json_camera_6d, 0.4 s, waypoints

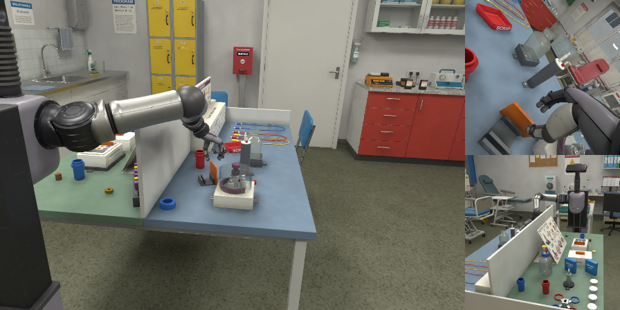R -74 10 1290, -3 94 34, 94 -9 32, 32, tips 12 17 105, 20 62 106, 6 62 105, -8 34 55. Base. Camera 560, 3 -94 -34
{"arm": {"position": [-0.074, 0.010, 1.290], "rotation": [-0.333, -0.332, 0.882, 0.942, -0.086, 0.323], "gripper": 0.032, "thumb": [0.012, 0.017, 0.105], "index": [0.020, 0.062, 0.106], "middle": [0.006, 0.062, 0.105], "ring": [-0.008, 0.034, 0.055]}, "base": [0.000, 0.000, 0.000]}

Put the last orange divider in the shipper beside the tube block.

{"arm": {"position": [-0.075, 0.024, 1.294], "rotation": [-0.334, -0.334, 0.881, 0.942, -0.087, 0.323], "gripper": 0.024, "thumb": [0.012, 0.022, 0.105], "index": [0.020, 0.056, 0.106], "middle": [0.006, 0.057, 0.105], "ring": [-0.008, 0.033, 0.055]}, "base": [0.000, 0.000, 0.000]}
